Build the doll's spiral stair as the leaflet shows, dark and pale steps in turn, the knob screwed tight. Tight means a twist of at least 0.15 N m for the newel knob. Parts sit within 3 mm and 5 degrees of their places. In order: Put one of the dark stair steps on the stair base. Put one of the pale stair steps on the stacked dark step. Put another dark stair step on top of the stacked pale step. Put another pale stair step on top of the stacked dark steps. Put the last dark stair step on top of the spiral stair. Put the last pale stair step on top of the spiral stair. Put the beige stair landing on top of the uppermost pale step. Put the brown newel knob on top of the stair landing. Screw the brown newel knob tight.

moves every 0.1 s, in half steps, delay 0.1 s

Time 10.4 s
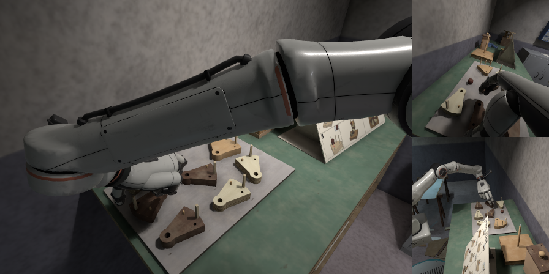C535 R468609355479593529577498564114t522499677i534634678m509634678r486557594l470555584e559523305

hold
hold
R503522497498498501500
R502544493
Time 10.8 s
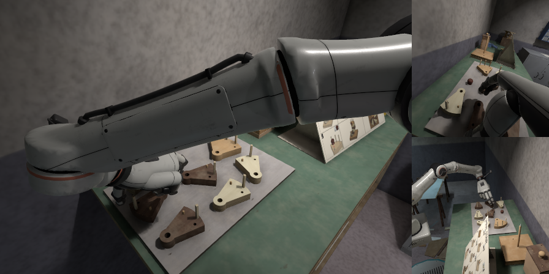C535 R468608355479593529577498564114t522499677i534634678m509634678r486557594l470555584e559523305

R503546495498500501500
R503534497
R504516502
hold
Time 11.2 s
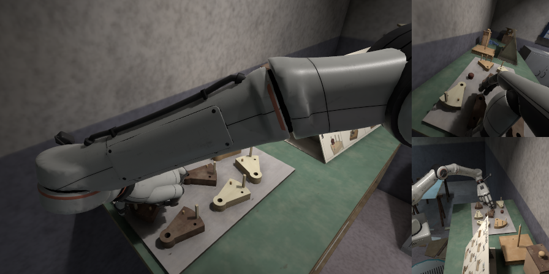C535 R468617354478593528577499564114t522499677i534634678m509634678r486557594l470555584e557526305

hold
R503498500t500503500i500498500m500497500
Rt500509500i500492500m500492500
Rt500512500i500488500m500488500
